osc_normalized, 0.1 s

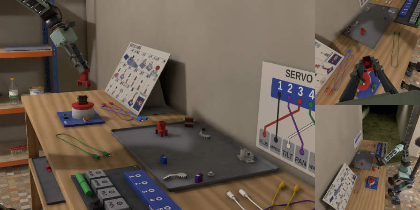R 494 182 255, 40 -44 -80, -72 -69 2, 26. Base. Camera 91 -1502 540, 39 88 -25, 91 -40 1

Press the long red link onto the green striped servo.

[0.000, 0.064, -0.032, -0.014, -0.009, 0.219, 1.00, 0.000, 0.000, 0.000]
